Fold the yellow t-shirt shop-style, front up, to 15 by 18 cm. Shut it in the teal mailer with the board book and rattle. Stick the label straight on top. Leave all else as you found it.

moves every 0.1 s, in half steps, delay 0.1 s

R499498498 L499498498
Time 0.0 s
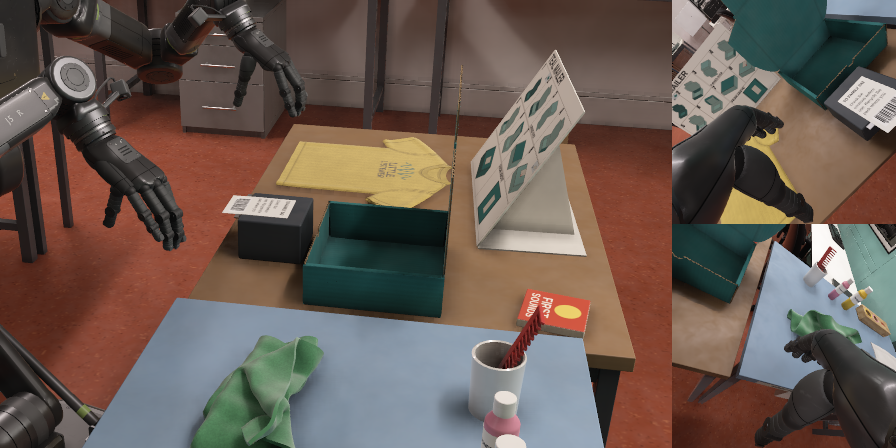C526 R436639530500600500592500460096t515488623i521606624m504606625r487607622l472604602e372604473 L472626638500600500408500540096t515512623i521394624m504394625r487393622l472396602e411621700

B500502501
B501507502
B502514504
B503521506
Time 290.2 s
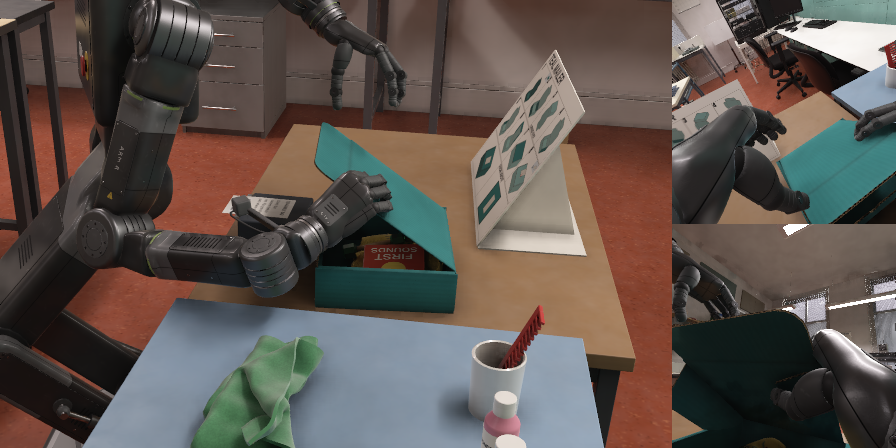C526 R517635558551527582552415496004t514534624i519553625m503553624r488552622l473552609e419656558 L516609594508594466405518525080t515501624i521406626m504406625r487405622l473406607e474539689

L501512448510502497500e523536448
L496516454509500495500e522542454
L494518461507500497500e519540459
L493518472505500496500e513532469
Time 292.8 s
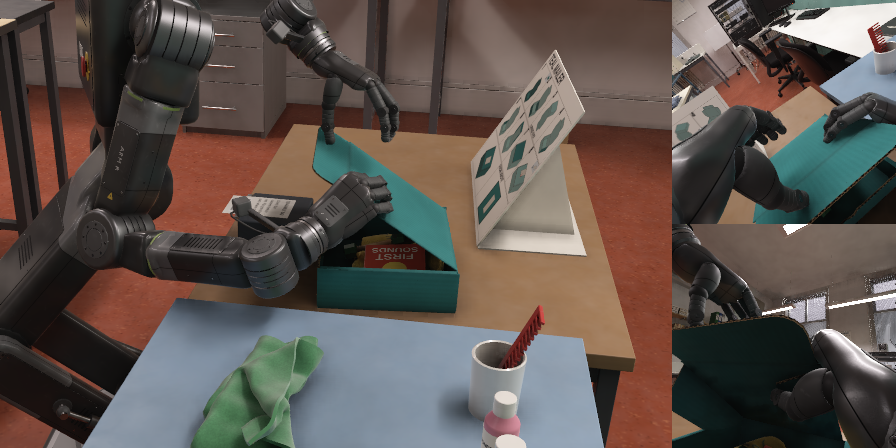C526 R518635558551527582552415496004t514533624i519551624m503552624r488552622l473552609e419656558 L512619578511597476406518528078t515499625i521406626m504406625r487405622l473406607e484559675

Rt499516495i501490496m501499499r500496498 L493514503t499503500e506528501
Rt499517494i501489495 L493516503500500503500t499505499e505526496
Rt501521493i501489495m500498499 L494516502501500502500e505528496
Rt501524492m500497499 L497516503503500503500t498505499e505532496
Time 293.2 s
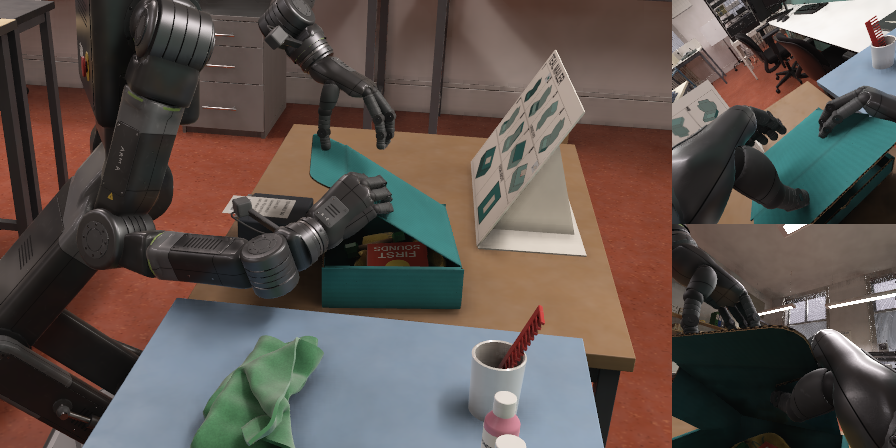C526 R518635559551527582552415496005t513531624i521550624m504552624r488551622l473553609e418657559 L511621578508597477405515528077t516498625i521406626m504406625r487405622l473406607e485565675

Rt502526491r500495497 L497520503501500504500t497505499e504534499
L497518503501500504500t497505499e503528497
L500518503e503530500
Ri499491496m500498499 L500520503503500503500t497506499e503532500
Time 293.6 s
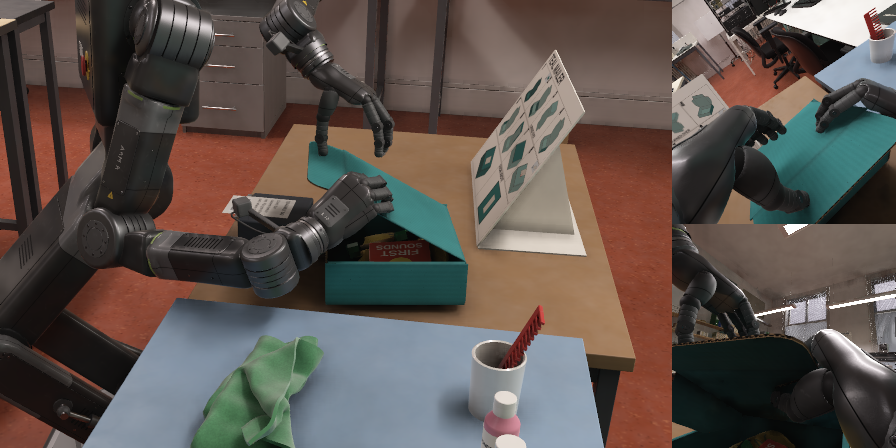C526 R518636559551528582552415496005t513531624i521549624m504551624r487552622l473554609e419656559 L510624578505597478405512528078t516500624i521406626m504406625r487405622l473406607e486571676

Rt503525491l499499500 L500520503501500504500e502532496
Rt504526491 L501520502501500504500e502530499
Ri500492497l499498499 L503520503501500504500e500532497
Ri500493497m500499499l500497499 L503520503504500505500t497504500e500532497
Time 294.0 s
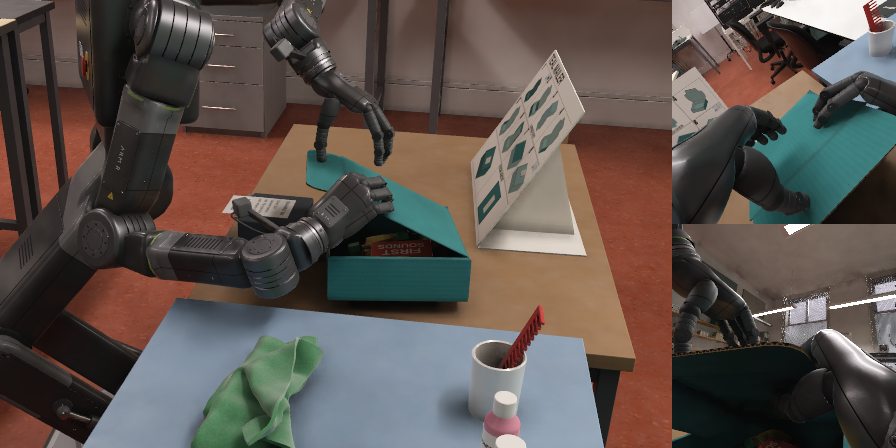C526 R518636559551528582552415497005t512530624i520548623m504551624r487553622l472555610e419656559 L510628578502598478404508528081t516502624i521406626m504406625r487405622l473406607e486577675

Rt505527491i500494497 L504518502504500505500t496503500e499530496
Rt506527491i499495498r502494497l499497499 L504520502501500504500e499530496
Ri499496498 L505518503501500504500t496501500e499526496
Rt507528490 L505516503503502503500e499520496
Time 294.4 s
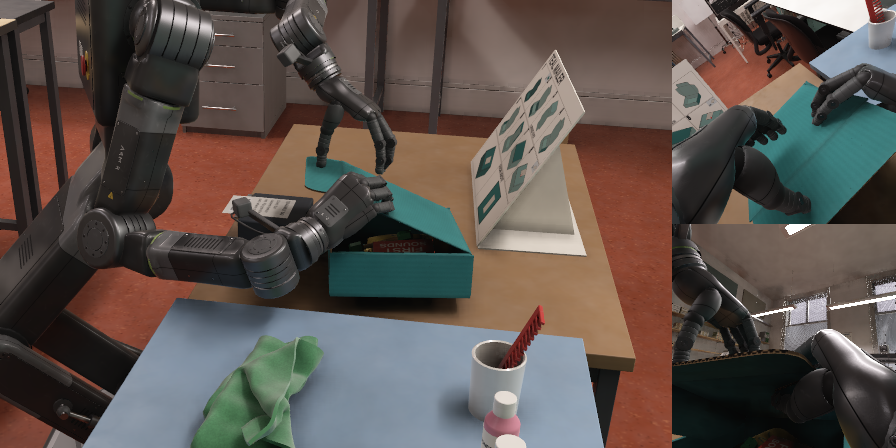C526 R518636559551528581552414497005t511529625i521547623m504551624r487553622l473556610e419656559 L511631578497598480404503528083t515504624i521406626m504406625r487405622l473406607e486583675

Rr501494497l498496499 L504512502501502502500t496498500
Rt508528490 L503510503500500500500
Rr500495497 Lt496495500
Rt509529490m500500501
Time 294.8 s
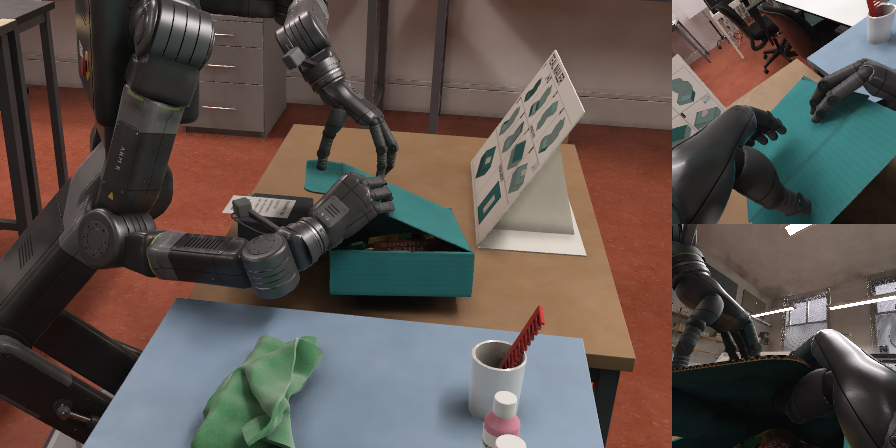C526 R518636559551528581552414497006t511528625i520547623m504551624r488553622l473556610e419656559 L511632578494598481404500528085t515506624i521406626m504406625r487405622l473406607e486585674

Lt496494500
Ri500497498 Lt497493500
Rm501496497l497496499
Lt498493500
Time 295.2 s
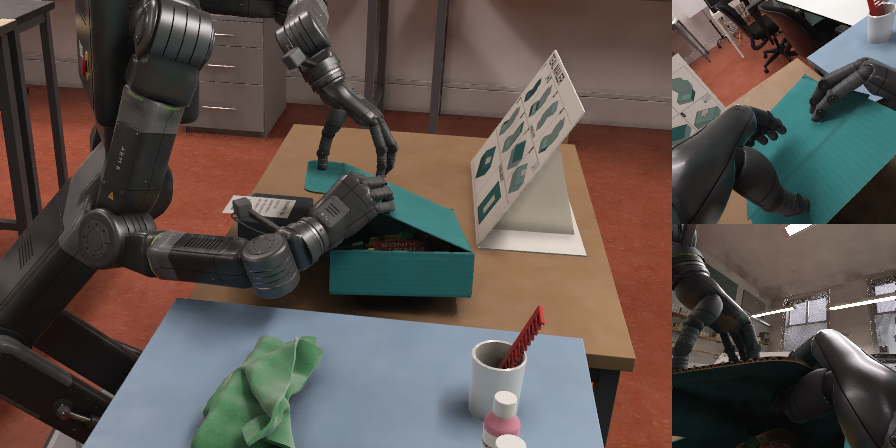C526 R518635559551528581551414497006t511529625i521547623m504552625r487553621l473556610e419656559 L511632578494598481404500528083t514504624i521406626m504406625r487405622l473406607e486585674

Rt510529490m501497498 Lt498493500
Ri499497499m500498499l497496499 L503504503t498493500
Rt511529490 Lt499493500
hold
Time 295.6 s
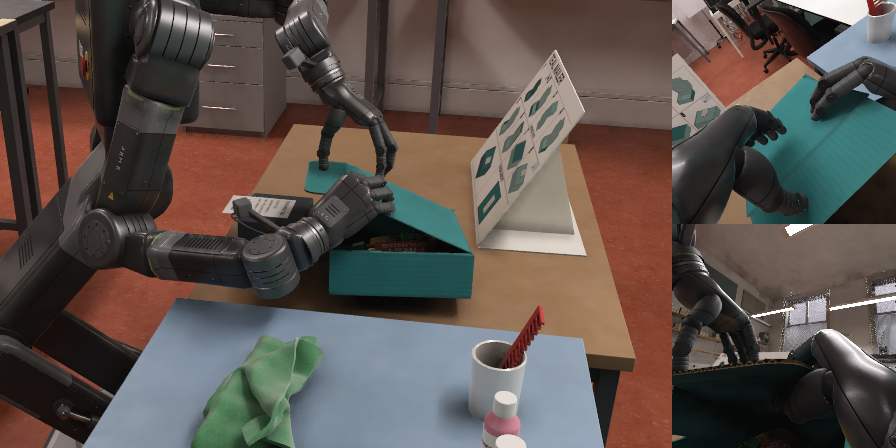C526 R518635558551528581551414497005t511529625i520547623m504551623r487553621l472555610e419656559 L511632578494598481404500528080t514501624i521406626m504406625r487405622l473406607e486585675

Ri500497499l498495499
Lt500495501
Rt512529490m500499500
Lt500496501
hold
Rt512530489i500498499l497495499 L500500503t501496501
L500496503499500496500
L498490501498500494500
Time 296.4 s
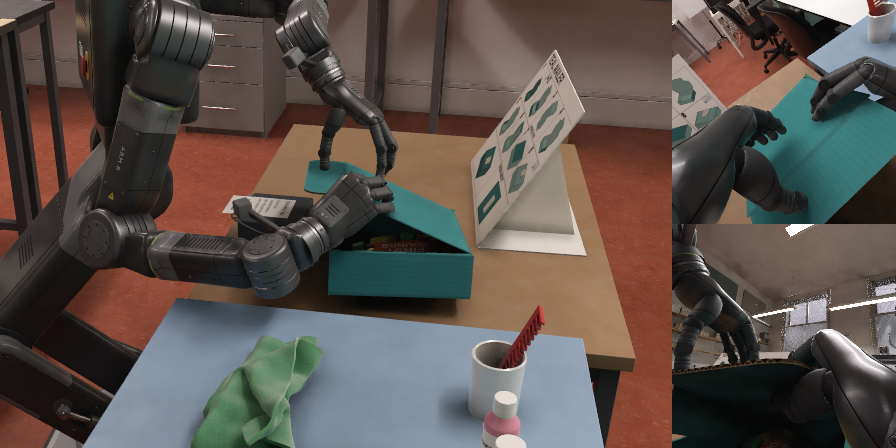C526 R518635558551528581551414497005t512528625i521547623m504551624r487553621l472555610e419656559 L511632578495598481404500528079t513500624i521406626m504406625r487405622l473406607e486585675

Rl497495499 L497488503498500494500t502497501
L497486503498500494500
Rt511529489 L498486504498500494500
Rr501496498l498496499 L500486503497500493500t502499500
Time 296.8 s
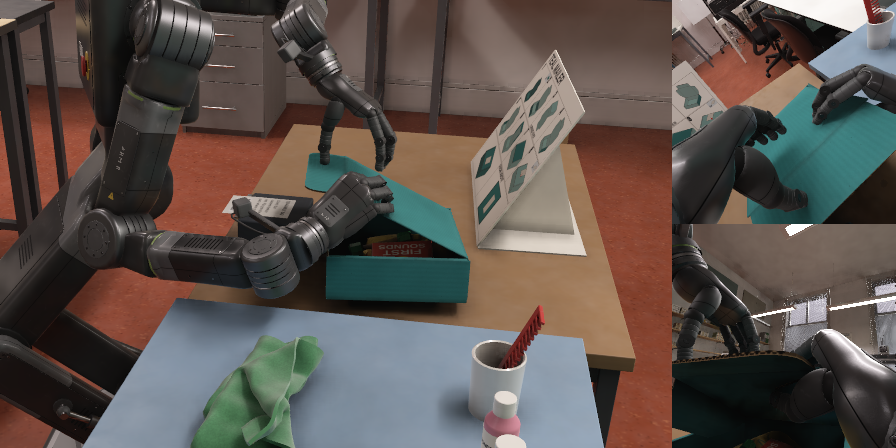C526 R518635559551528581551414497005t514530625i521548624m504551624r487552621l472553610e419656559 L511629578497598480404503529077t514498625i521406626m504406625r487405622l473406607e486584675

Rt510529489i499496498 L500484503t502500500
L500484503495500494500t502501500
Rt508528490l499497499 L500484503495498494500t502502500
Rt507527490i500494498 L501484502495498494500
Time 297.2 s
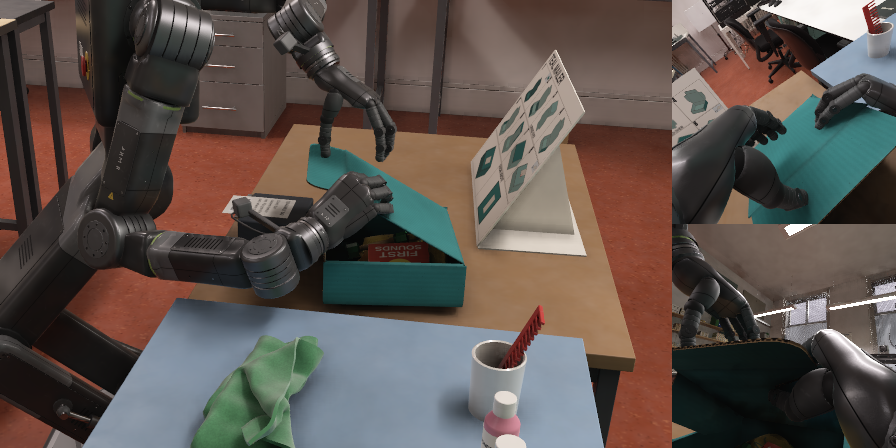C526 R518635558551527582552414496004t517532624i520549624m504551624r488552621l471552610e419656559 L511625578501597478404507529076t515497625i521406626m504406625r487405622l473406607e486583676

Rt506526490i500493497m500498499l500497499 L503482500496498495500t501503499
Rt505525491 L503482500496500495500t501504499
Rt504524491l501497499 L503484500493500495500t501504499
Rt503524491 L504484502493498495500t501505500
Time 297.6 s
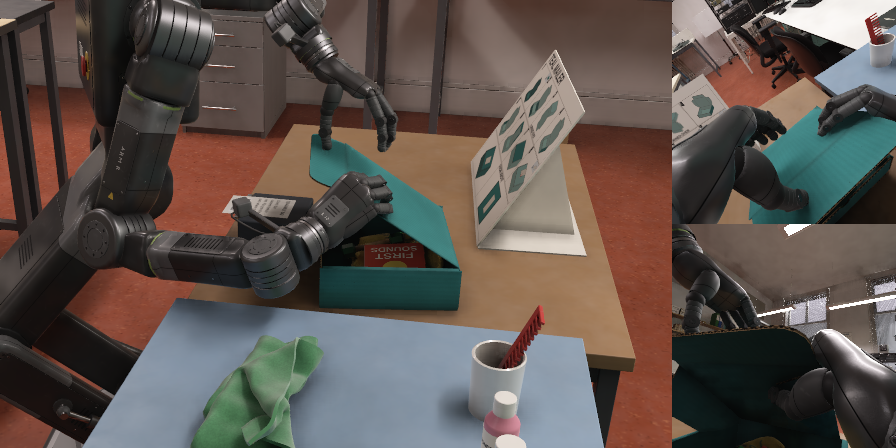C526 R518635559551527582552415496003t518534624i521551624m504552624r488551620l472551609e419656559 L512621578504597475404511528077t516498625i521406626m504406625r487405622l473406607e486582677

Ri499490496m500497499l501497499 L503482503492498496500t501505500e500494503
L503480500489498496500e499496506
Rt502522491l501497499 L505480496487500497500t500503499e500498510
L506482495487500500500t499500500e501494507
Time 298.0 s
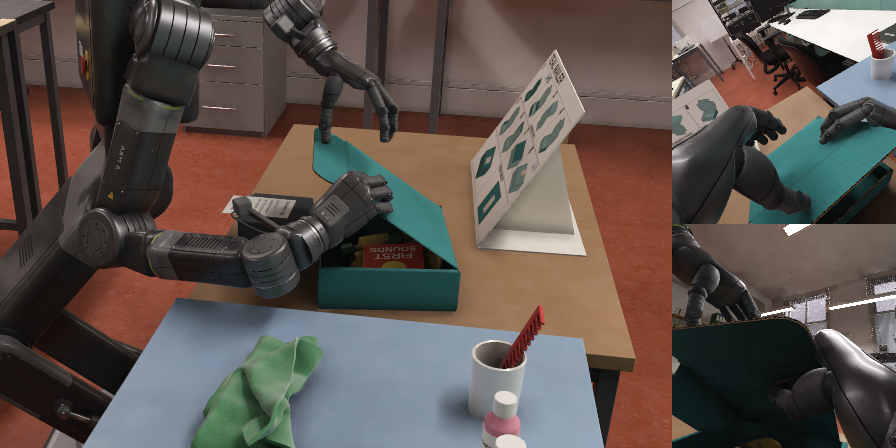C526 R518635559551527582552415496003t518534624i521552625m504552625r488552621l472551609e419656559 L512618578507595469405515526081t516503624i521406626m504406625r487405622l473406607e486581679

L505484493487498500500t499498500e500488500
Rt501522491m501496498l502497498 L504486492489498499500e500486503
L504490492487498500500e500494503
Rt500522492l503496498 L504492492486498501500
